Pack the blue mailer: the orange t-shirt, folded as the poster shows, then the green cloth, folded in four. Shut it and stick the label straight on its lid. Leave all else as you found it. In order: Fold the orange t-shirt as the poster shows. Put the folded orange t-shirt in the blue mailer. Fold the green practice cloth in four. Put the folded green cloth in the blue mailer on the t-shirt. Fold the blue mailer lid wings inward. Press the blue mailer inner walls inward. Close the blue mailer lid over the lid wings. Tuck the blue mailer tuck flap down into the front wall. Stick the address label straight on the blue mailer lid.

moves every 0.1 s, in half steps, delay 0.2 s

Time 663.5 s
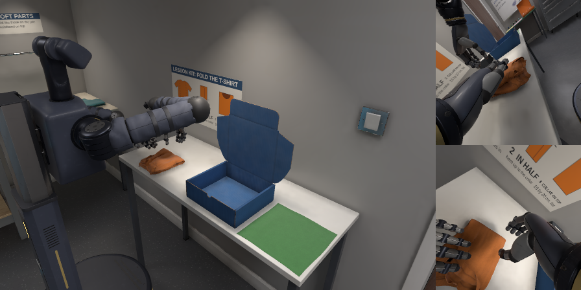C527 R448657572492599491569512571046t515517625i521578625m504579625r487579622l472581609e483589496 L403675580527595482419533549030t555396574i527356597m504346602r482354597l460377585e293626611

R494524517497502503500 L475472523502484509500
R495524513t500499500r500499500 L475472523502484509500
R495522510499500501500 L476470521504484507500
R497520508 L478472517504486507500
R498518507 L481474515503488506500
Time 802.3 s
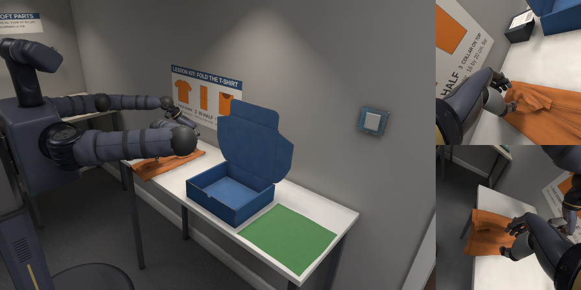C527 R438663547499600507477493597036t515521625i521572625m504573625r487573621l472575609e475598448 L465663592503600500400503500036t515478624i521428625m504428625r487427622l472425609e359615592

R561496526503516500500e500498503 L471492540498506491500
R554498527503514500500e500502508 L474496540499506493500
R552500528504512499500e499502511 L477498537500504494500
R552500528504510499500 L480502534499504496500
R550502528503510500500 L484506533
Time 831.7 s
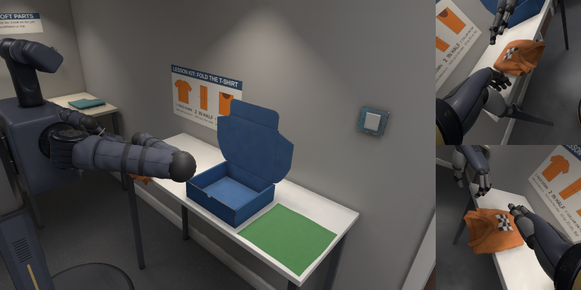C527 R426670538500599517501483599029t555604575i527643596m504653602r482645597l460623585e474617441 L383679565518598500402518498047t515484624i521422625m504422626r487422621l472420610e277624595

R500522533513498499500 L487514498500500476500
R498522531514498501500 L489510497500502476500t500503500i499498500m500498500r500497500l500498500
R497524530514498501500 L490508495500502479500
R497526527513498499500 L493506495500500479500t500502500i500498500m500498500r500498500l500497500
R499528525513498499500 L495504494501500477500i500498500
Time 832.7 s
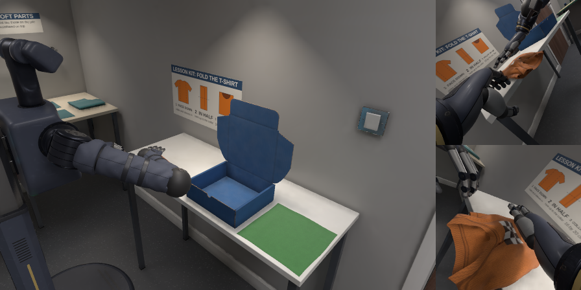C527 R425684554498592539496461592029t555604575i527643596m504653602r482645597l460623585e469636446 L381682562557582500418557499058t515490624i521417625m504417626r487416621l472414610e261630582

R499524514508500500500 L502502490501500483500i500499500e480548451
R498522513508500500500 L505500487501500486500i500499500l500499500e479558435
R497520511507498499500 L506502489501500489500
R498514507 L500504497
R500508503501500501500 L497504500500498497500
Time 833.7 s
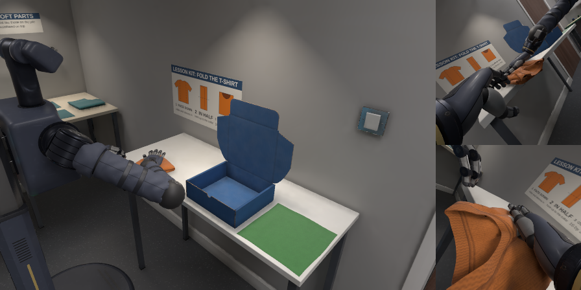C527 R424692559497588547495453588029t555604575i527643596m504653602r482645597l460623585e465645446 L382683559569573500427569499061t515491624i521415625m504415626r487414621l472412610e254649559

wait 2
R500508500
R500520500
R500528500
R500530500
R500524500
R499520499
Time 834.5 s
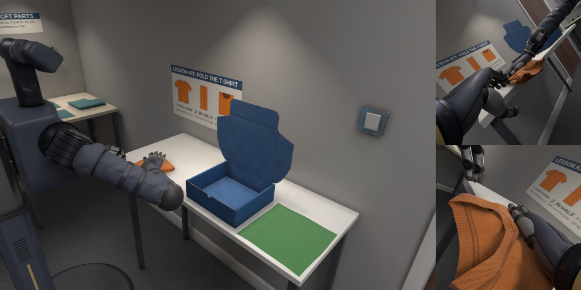C527 R424696559497588547495453588029t555604574i527643596m504653602r482645597l460623585e463648445 L382683559569573500427569499061t515491624i521415625m504415626r487414621l472412610e254649559

R500518497
R501518499
R501518499t501499501 L501500501
R501520499
Rt502499501
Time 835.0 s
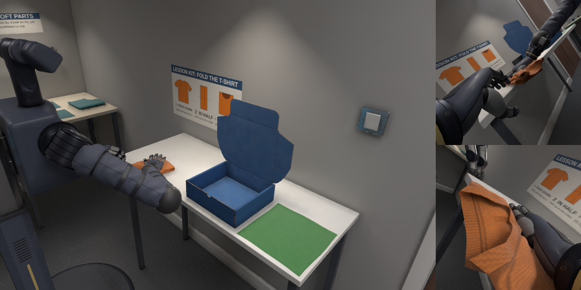C527 R424698559497588547495453588029t555605574i527643596m504653602r482645597l460623585e462649445 L382683559569572500428569499061t515491624i521415625m504415626r487414621l472412610e254649559

Rr501499500
R501520499t502498502
R501520499t502498502
Rt502498502
R501522499t501498502
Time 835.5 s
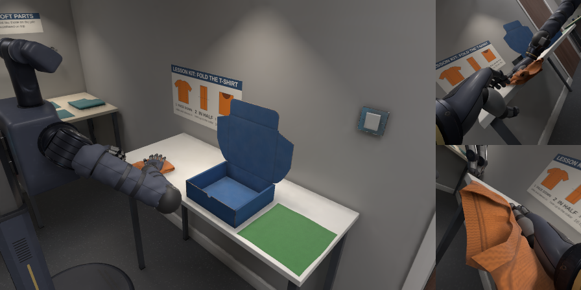C527 R424698559496588547495453588029t555604574i527643596m504653602r483645597l460623585e462649445 L382683559569572500428569499061t515491624i521415625m504415626r487414621l472412610e254649560

R499522499500500497500
R499520499500498497500r500500501
R497520497500496497500
R496522496500494497500t503498502
R496522496500494497500
R496520496500494497500t504497502
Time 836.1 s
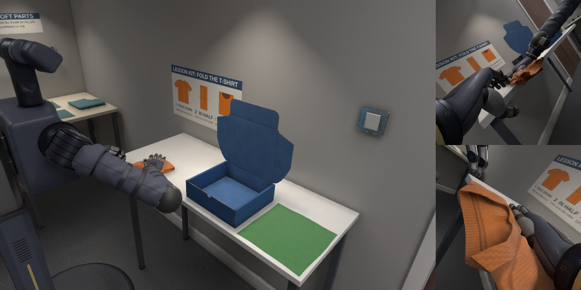C527 R424698559495588547493453588029t554605574i527643596m504653602r483645597l460623585e463648445 L382683559569573500427569499061t515491624i521415625m504415626r487414621l472412610e254649560

R496520496500494497500l500500501
R497522497t505497502
R496522496500496497500
R495522494500494497500r499500500l500499501
R497522497500494494500t504497502
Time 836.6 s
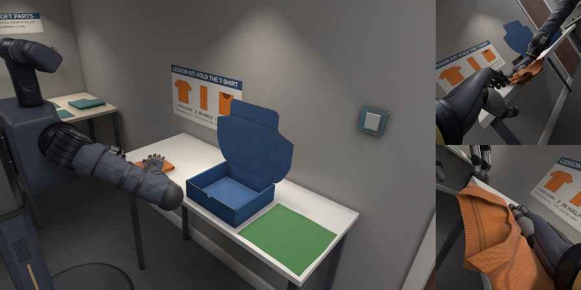C527 R423698559492588547489453588029t555604574i527643596m504653602r483645597l460623585e464647446 L382683559569572500428569499061t515491624i521415625m504415626r487414621l472412610e254649560

R497522497502494496500l500499500
R496522496500496497500
Rr501500500l500500499
hold
hold
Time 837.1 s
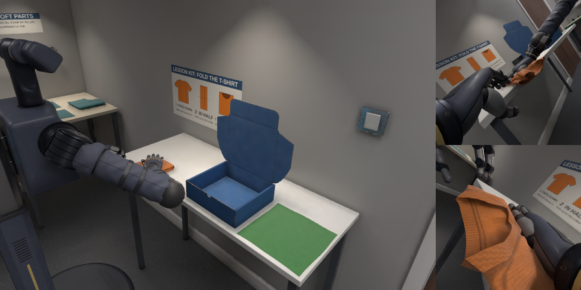C527 R422698559491588546486453587029t555604574i527643596m504653602r482645597l460622585e465645447 L382683559569573500428569499061t515491624i521415625m504415626r487414621l472412610e254649560

Rt505497502
Rl500500501
Rr500499501
hold
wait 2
R500510494
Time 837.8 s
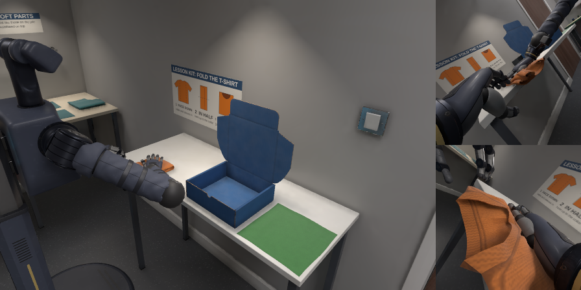C527 R422698559491588546486453587029t556604574i527643596m504653602r482645598l460623585e465645447 L382683559569573500428569499061t515491624i521415625m504415626r487414621l472412610e254648560

R500498492499502496500
R502486490500504494500t503498502
R504474486500504494500
R505468482500504497500
R507466481499504499500t498501499
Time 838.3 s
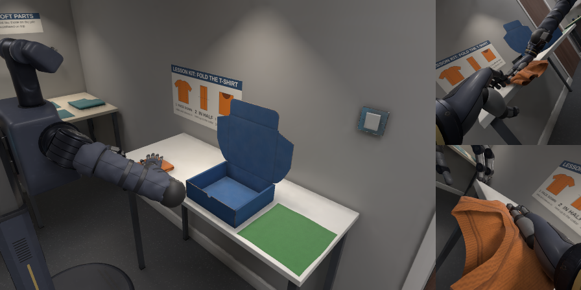C527 R423695557494589545486455588032t559601576i527643596m504653602r482644598l460623586e466643445 L382683559569573500427569499061t515491624i521415625m504415626r487414621l472412610e254648560

R510468472497504500500t497502498
R512470462497504500500t497502498
R514472455497504500500
R515472451497504500500
R517474447497504500500
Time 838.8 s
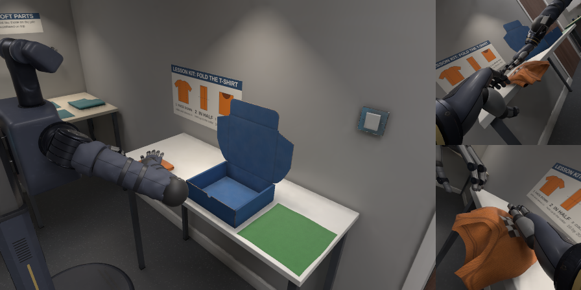C527 R426686548496590544490456589030t556603574i527643596m504653602r482644598l460623586e469636436 L382683559569573500427569499061t515491624i521415625m504415626r487414621l472412610e254648560

R517478444497504500500e503464446
R514480444497506500500
R513484445497506500500
R512486448496504498500
R511488452496504498500
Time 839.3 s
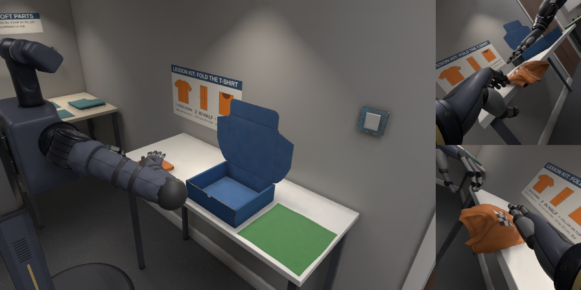C527 R430680532499591542494458591030t556604574i527643596m504653602r482644598l460623586e469628421 L382683559569573500427569499061t515491624i521415625m504415626r487414621l472412610e254648560

R509492454497504500500
R508494455496502501500
R505494458496502501500
R505494463497504500500
R506498468
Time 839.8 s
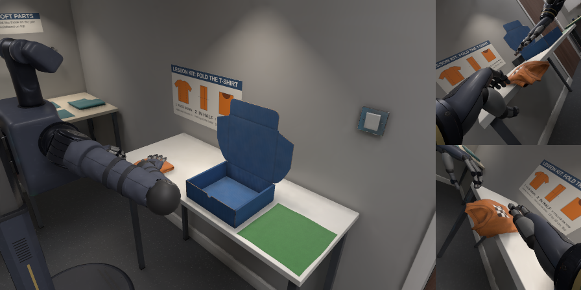C527 R432677519500592539497461592030t556604574i527643596m504653602r482644598l460623586e465620408 L382683559569573500427569499061t515491624i521415625m504415626r487414621l472412610e254648560

R503498473
R502498485
R500500494499502501500
hold
R499500501500500500500
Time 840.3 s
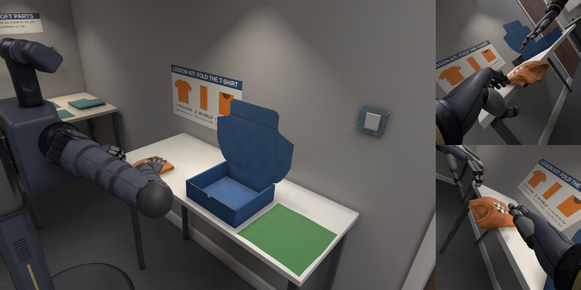C527 R433676513501593538499462593030t556604574i527643596m504653602r482644598l460623586e462617402 L382683559569573500427569499061t515491624i521415625m504415626r487414621l472412610e254648560

hold
Ri500500501
Rt510493505i499496506m500498503
Rt523468520i497484516m500487511r501495505l501499501
Rt514438538i495474521m500470519r502488512l503496505
Rt480414545i495468521m499465518r504470520l507490511
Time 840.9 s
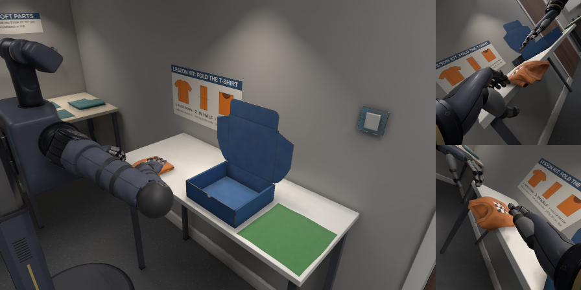C527 R433676514501593538499462593032t561600577i526642600m504653603r482644598l460623586e462617402 L382683559569573500427569499061t515491624i521415625m504415626r487414621l472412610e254648560

Rt442413531m500468511r504475516l509488512
Rt449444513i499487506m500480505r503483509l508487511
Rt466470499m500490502r501488505
Rt488489497
Rt493495498r500494502l501498502
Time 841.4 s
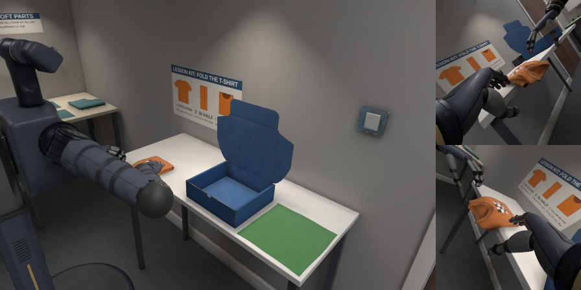C527 R433676514501593538499462593096t525495625i521606624m504608625r487615619l470608600e462618402 L382683559569573500427569499061t515491624i521415625m504415626r487414621l472412610e254648560

Rl502498501
hold
Rl501500500
Rl500501500
hold
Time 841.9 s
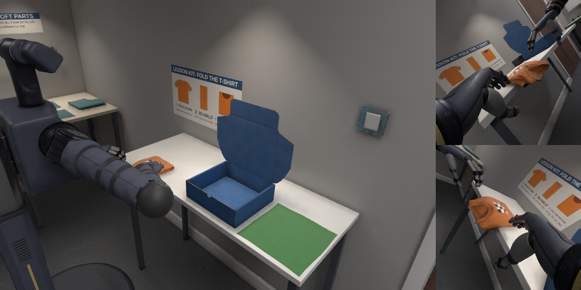C527 R433676514501593538499462593096t515488623i521606624m504606625r487607622l472604602e462617402 L382683559569573500427569499061t515491624i521415625m504415626r487414621l472412610e254648560

hold
R500504500503500500500t500501501i500499501m500498500r500498500l500499501
R499508499506500500500t500503502i500496502m500496500r500496500l500497502
R497508497508500500500
R496510496511500501500t500506501i500494501m500497500r500497500
R496512496511500501500t500504501i500499500m500499500r500497500l500498501
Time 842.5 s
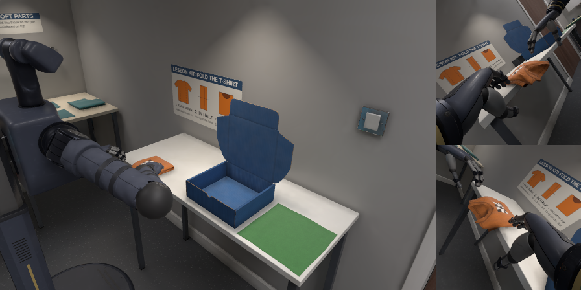C527 R433677513501591540499460591096t515489623i521604625m504604625r487604622l472603603e462619401 L382683559569573500427569499061t515491624i521415625m504415626r487414621l472412610e254648560

R496512496511500501500t500512503i500497501m500497500r500495500l500496502
R496512496513500499500t500503500i500502498m500495500
R496514496513500499500i500499498m500495500r500495500l500499501
R496514496513500502500i500497498m500495500r500495500l500499501
R493512495513500502500t499501499i500495498m500495500r500495500l500497501
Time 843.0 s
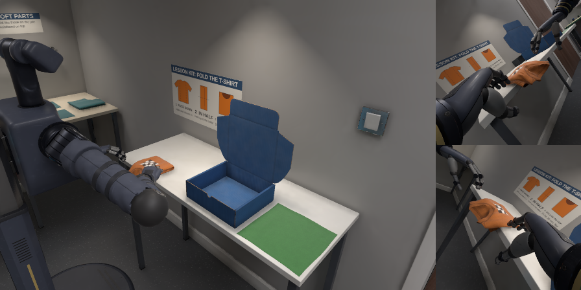C527 R432680513501586551499449586083t516499626i521596627m504599625r487598622l472598606e458623397 L382683559569573500427569499061t515491624i521415625m504415626r487414621l472412610e254648560

R494512497511500501500t500505500i500498499m500495500r500496500l500496502
R496512496510500499500i500496500m500495500r500496500l500498501
R496510496508500500500t500505500m500496500l500496502
R497508497508500500500t500508501i500494501m500498500
Rt500502500i500499500m500499500l500498501
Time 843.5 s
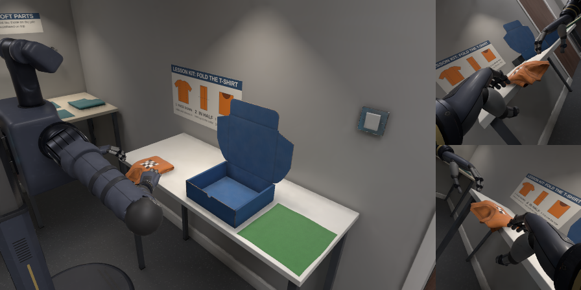C527 R430684512500580559499441580075t515501624i521590625m504591625r487591622l472595607e455627395 L382683559569573500427569499061t515491624i521415625m504415626r487414621l472412610e254648560

Ri500501500
hold
hold
Rl501500500 L504500499t500502500i500498500m500498500r500498500l500498500
L510498499
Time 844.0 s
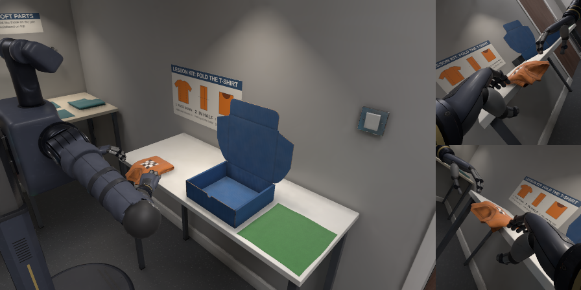C527 R430684512500579562499438579071t515504624i521589625m504590625r487590622l472592608e455627395 L382683559569573500427569499061t515491624i521415625m504415626r487414621l472412610e254648560

L511498501
L510500502e516490529
L508502503t500502500i500498500m500497500r500498500l500497499e514490528
L508500503500498500500e513492523
L510500502i500498500e513498518
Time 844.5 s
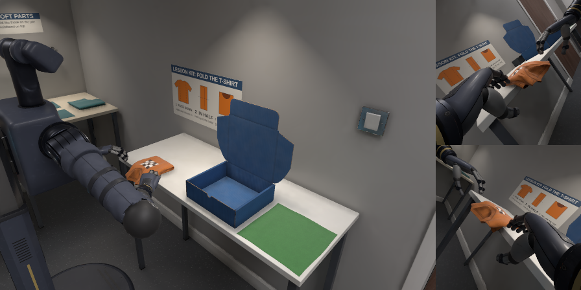C527 R430684512500579562499438579071t515504624i521589625m504590625r487590622l473592608e455627395 L385683559569573500427569499065t515493624i521413625m503413625r487412621l472411609e257645569

L511500501
L511502501
L511500501500498500500
L511500501t500503500i500497500m501498500r500497500l500498499
L511500501
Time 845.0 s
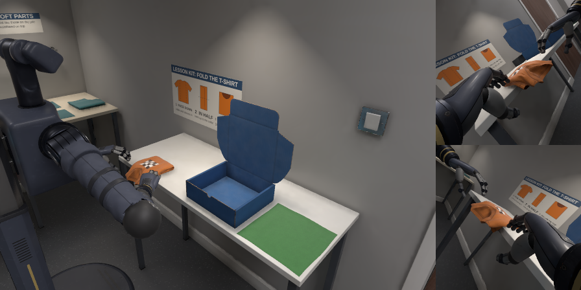C527 R430684512500579562499438579071t515504624i521589625m504590625r487590622l473592608e455628395 L388683560569573501427569498069t515494624i521411625m503411625r487411621l472409609e261645573

L511500501
L510500499m500499500
L510500499500498500500
L511498501
L511500501
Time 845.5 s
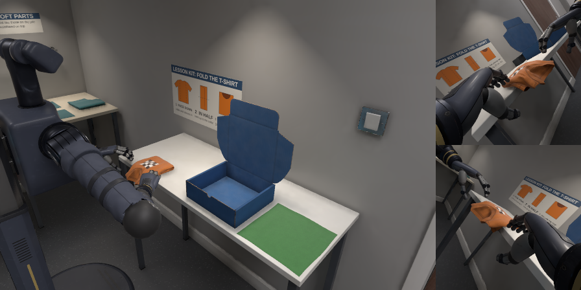C527 R430684512500579562499438579071t515504624i521589625m504590625r487590622l473592608e455628395 L391683560569573502427569498074t515497624i521409625m504409625r487408621l473410609e264646575

L511500498t500503500i500497500m500497500r501497500l499494498
L511500498
L510500499500498500500i500498500
L510500499r500499500l500498499
L511500498
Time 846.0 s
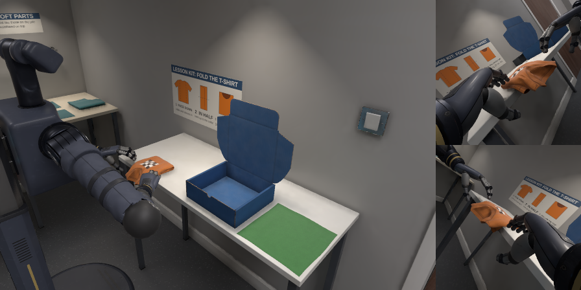C527 R430684512500579562499438579071t515504624i521589625m504590625r487590622l473592608e455628395 L394683560569573502427569497079t514500624i521406625m504406625r488406621l472405607e267648577

L511500498
L510500499
L510500499t501502500i500498500m500498500r500498500l500497499
L510500496500498500500l500496498
L510498496m500498500
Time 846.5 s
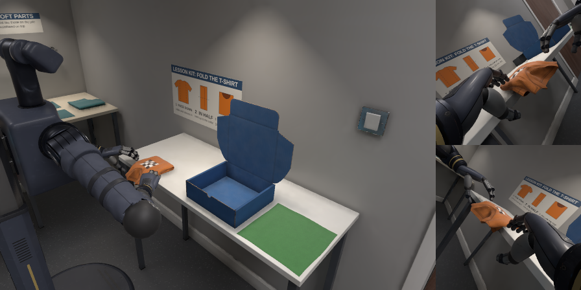C527 R430684512500579562499438579071t515504624i521589625m504590625r487590622l473592608e455628395 L397683559569573503427569497080t515501624i521406625m504406625r488405622l473406608e270649578

L510498496t500501500
L511500498
L511500498
L510500496
L510500496
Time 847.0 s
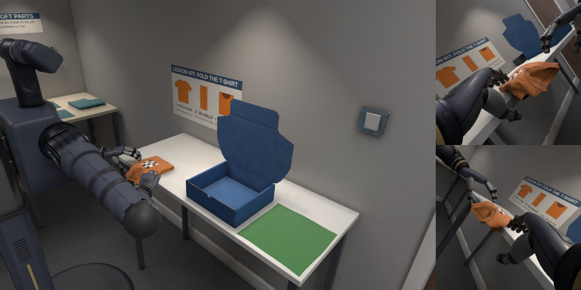C527 R430684512500579562499438579071t515504624i521589625m504590625r487590622l473592608e455628395 L400683558569573503427569496084t515503624i521404625m504404625r488403622l473406607e274651579

L510500496500498500500
L510500496
L512498495
L510498493
L509500495
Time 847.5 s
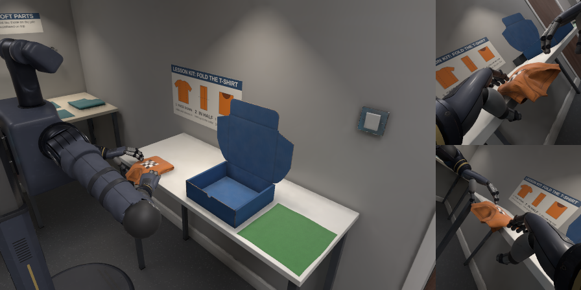C527 R430684512500579562499438579071t515504624i521589625m504590625r487590622l473592608e455628395 L403683557569573504428569495084t515503624i521404625m504404625r488403622l473406607e277653580

L510500496
L510500496
L510500496
L509500495
L509500495
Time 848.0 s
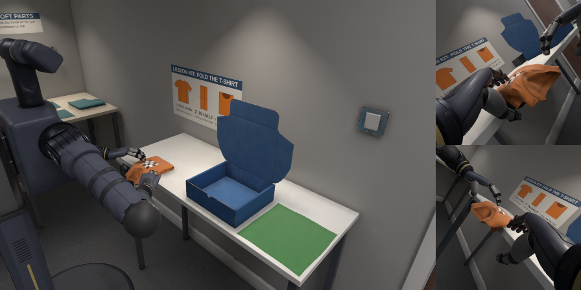C527 R430684512500579562499438579071t515504624i521589625m504590625r487590622l473592608e455628395 L406683556569573504428569495084t515503624i521404625m504404625r488403622l473406607e280654580

L509498495
L509498495
L510500493
L510500493
L510498493
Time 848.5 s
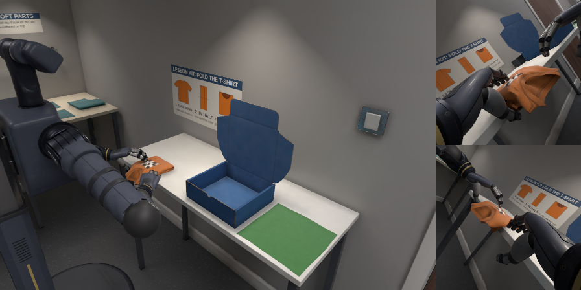C527 R430684512500579562499438579071t515504624i521589625m504590625r487590622l473592608e455628395 L408683554569573504428569495084t515503624i521404625m504404625r488403622l473406607e283656581

L509498495
L509500495
L506500495
hold
hold
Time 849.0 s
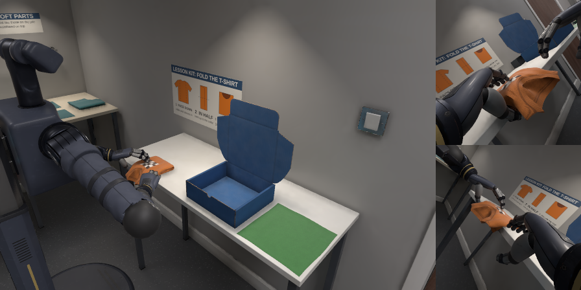C527 R430684512500579562499438579071t515504624i521589625m504590625r487590622l473592608e455628395 L411683553569573504428569495084t515503624i521404625m504404625r488403622l473406607e286658581

hold
L499498501t500497500i500502500m500502500r500503500l499499500
L497496500t500495501m500501500r500506500l499501501e500492506
L496496498t500483501i500508501m500504500l499502501
L496496498t500496500i500505500m500505500r500505500l500504502
L496496498t500499499r500505500
L494496500t500501499i500505499m500508500r500505500l500505501
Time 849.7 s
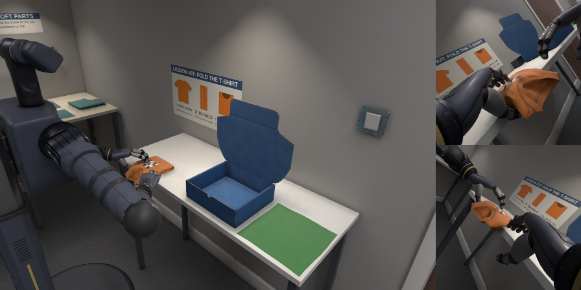C527 R430684512500579562499438579071t515504624i521589625m504590625r487590622l473592608e455627395 L410682553569573504428569495071t515493625i521409626m504406625r488409622l472407608e285656581

Lt500498500i500504500m500505500r500505500l500506500
L496498498t500492500i500505500m500508500r500505500l500505500
L496498498t500496500i500505500r500505500l500504500
L494498500t500493500i500505500m500505500r500505500l500505500
L494498500t500496500i500505500m500505500r500505500l500505500
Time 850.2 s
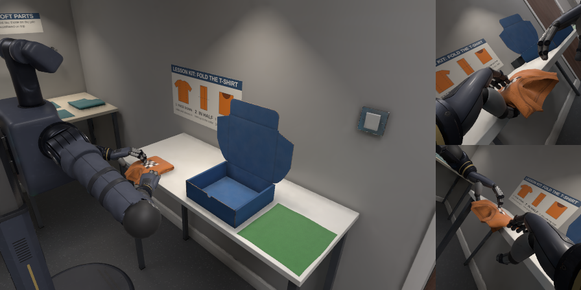C527 R430684512500579562499438579071t515504624i521589625m504590625r487590622l473592608e455627395 L409681552569573504428569495060t515491625i521416625m504416626r488417622l473416609e284656581

L496498498t500492500i500505500m500505500r500505500l500505500
L494498497t500496500i500505500m500505500r500505500l500505500
L493500498t500493500i500508500m500505500r500505500l500505500
L494500500t500496500i500505500m500505500r500505500l500505500
L496500498t500492500i500505500m500505500r500505500l500505500
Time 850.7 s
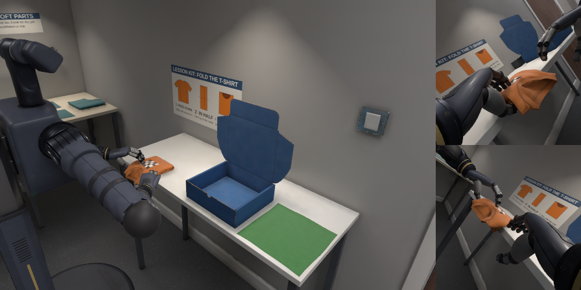C527 R430684512500579562499438579071t515504624i521589625m504590625r487590622l473592608e455627395 L407681552569573504428569495045t515483625i521424625m504424626r488424622l472424609e283655581

L494500497t500496500i500505500m500505500r500505500l500505500
L493500498t500492500i500509500m500509500r500505500l500505500
L494500500t500495500i500505500m500506500r500505500l500505500
L494502500t500491500i500506500m500506500r500508500l500505500
L493502498t500495500i500506500m500506500r500505500l500505500
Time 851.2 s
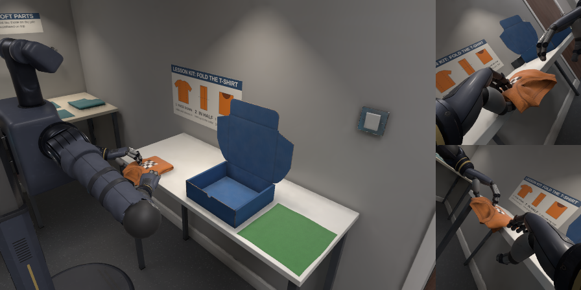C527 R430684512500579562499438579071t515504624i521589625m504590625r487590622l473592608e455627395 L406681552569573504428569495026t515475625i521433626m504433626r488432622l472431609e281655581

L493504498t500495500i500506500r500505500l500505500
L494504500t500494499i500507499m500506499r500505500l500505500
L496504501t500493499i500507499m500507499r500505500l500505500
L496504501t500493499i500507499r500505500l500505500
Lt500497499i500507499m500507499r500505500l500505500
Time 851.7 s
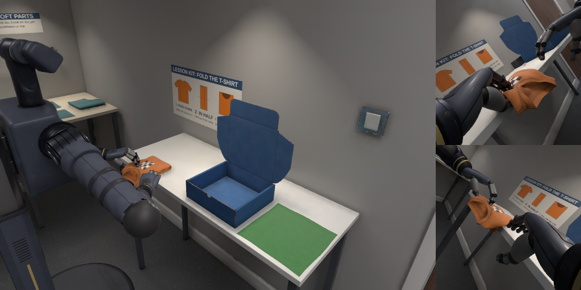C527 R430684512500579562499438579071t515504624i521589625m504590625r487590622l473592608e455627395 L404682551569573504428569495014t515469625i521440626m504440626r488440622l472439609e280655580

Lt500498499i500508499m500502499r500506500l501505500
Lt501484495i499509497m500506497r500506499l501505500
Lt503470489i498515494m500509496r500505499
Lt504460482i498519490m500512494
hold
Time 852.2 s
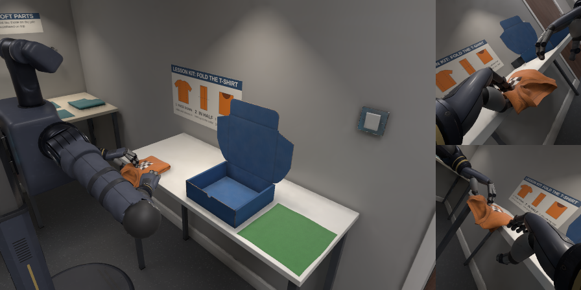C527 R430684512500579562499438579071t515504624i521589625m504590625r487590622l473592608e455627395 L404682552569572504428569496011t515468625i521443626m504442626r487446622l473447609e279655580

Li500521491r501507497
Li502522491
hold
Lm502512495
Ll500501500
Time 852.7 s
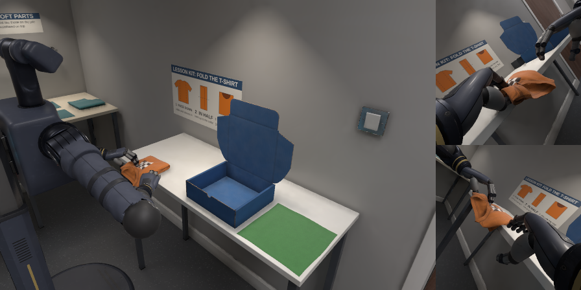C527 R430684511500579562499438579071t515504624i521589625m504590625r487590622l473592608e455627395 L404682551569572504428569496007t514463624i516441626m503443626r487448622l473448609e279655580

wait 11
R500500503t500499500i500501500m500501500r500501500l500501500
R501500507
R502502509
R504502510501502499500e507504510
R504502510t500499500i500501500m500501500r500501500e507504510
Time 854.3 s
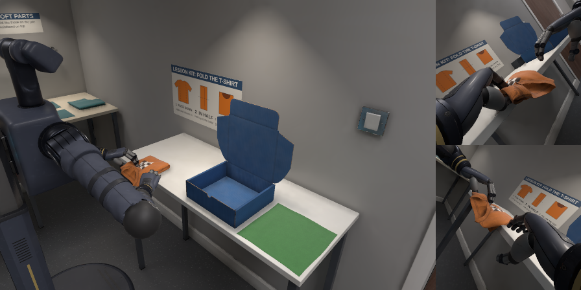C527 R430684513500579562499438579072t515503624i521590625m504591625r487591622l473592608e455628395 L404682551569572504428569496007t514464624i516441626m504443626r487448622l473449609e279654580

R504500510t500498500i500502500r500502500l499502499
R502500511501500501500m500501500
R502500511r500501500
R502502511
R502502511501502499500
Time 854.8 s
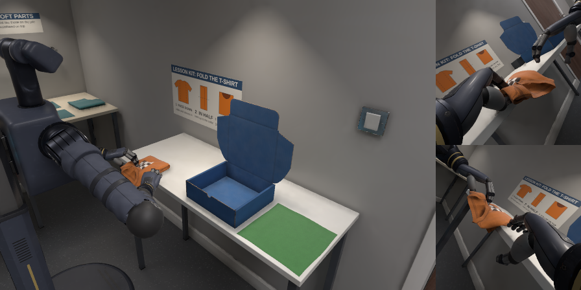C527 R431685516500578563500437578075t515502625i521592626m504592625r487593622l473590609e456630398 L404682551569572504428569496007t514464624i516441626m504443626r487448622l473449609e279654580

R502502511
R502502511503500500500t500498500i500502500m500503500r500502500l500506498
R502502511
R501500510m500502500
R501500510500502500500
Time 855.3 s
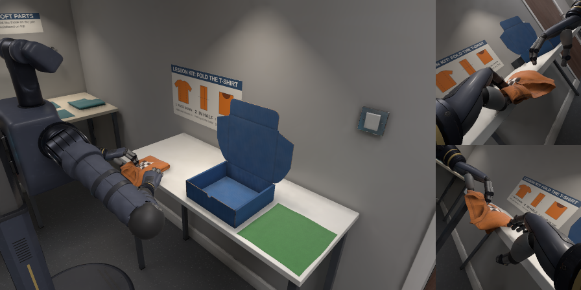C527 R432685519501577564500436577078t515500624i521593626m504594625r487594622l473594608e456633400 L404682551569572504428569496007t514464624i516441626m504443626r487448622l473449609e279654580

R502500511503502500500
R502500511
R502502511
R501502513t500498500i500503500m500502500r500502500l499502499
R499502511503502500500
